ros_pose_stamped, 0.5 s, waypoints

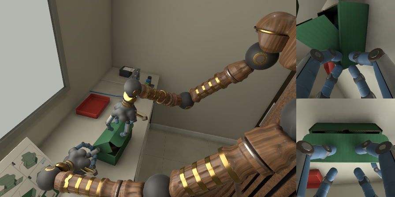R 660 -3 181, 22 0 -98, 69 70 15, 65, tips 0 -42 179, 43 -1 179, 0 42 178, -43 0 178. L 753 130 74, -4 -87 -49, -69 38 -62, 28, tips 0 24 179, 24 0 179, 0 -24 179, -23 0 179. Base. Camera 378 618 846, 19 -81 -56, -95 -30 12
right_pose: {position: {x: 0.6604, y: -0.0031, z: 0.1807}, orientation: {x: 0.382, y: 0.918, z: 0.042, w: 0.101}}
right_gripper: {position: 0.0652}
right_thumb: {thumb_x: 0.0000, thumb_y: -0.0424, thumb_z: 0.1787}
right_index: {index_x: 0.0428, index_y: -0.0010, index_z: 0.1792}
right_middle: {middle_x: 0.0001, middle_y: 0.0424, middle_z: 0.1784}
right_ring: {ring_x: -0.0426, ring_y: 0.0001, ring_z: 0.1784}
left_pose: {position: {x: 0.7528, y: 0.1299, z: 0.0744}, orientation: {x: 0.309, y: -0.806, z: 0.463, w: 0.203}}
left_gripper: {position: 0.0284}
left_thumb: {thumb_x: 0.0000, thumb_y: 0.0238, thumb_z: 0.1787}
left_index: {index_x: 0.0240, index_y: -0.0003, index_z: 0.1788}
left_middle: {middle_x: -0.0003, middle_y: -0.0242, middle_z: 0.1786}
left_ring: {ring_x: -0.0234, ring_y: 0.0002, ring_z: 0.1786}
base: {forward: 0.0000, left: 0.0000, turn_left: 0.000}

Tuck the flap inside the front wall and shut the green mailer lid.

right_pose: {position: {x: 0.6651, y: -0.0034, z: 0.1449}, orientation: {x: 0.374, y: 0.893, z: 0.096, w: 0.231}}
right_gripper: {position: 0.0653}
right_thumb: {thumb_x: 0.0000, thumb_y: -0.0421, thumb_z: 0.1787}
right_index: {index_x: 0.0417, index_y: 0.0011, index_z: 0.1783}
right_middle: {middle_x: 0.0001, middle_y: 0.0426, middle_z: 0.1783}
right_ring: {ring_x: -0.0427, ring_y: 0.0001, ring_z: 0.1784}
left_pose: {position: {x: 0.7519, y: 0.1299, z: 0.0679}, orientation: {x: 0.309, y: -0.809, z: 0.456, w: 0.207}}
left_gripper: {position: 0.0134}
left_index: {index_x: 0.0130, index_y: 0.0077, index_z: 0.1738}
left_middle: {middle_x: -0.0074, middle_y: -0.0202, middle_z: 0.1766}
left_ring: {ring_x: -0.0235, ring_y: 0.0003, ring_z: 0.1785}
base: {forward: 0.0001, left: 0.0000, turn_left: 0.000}
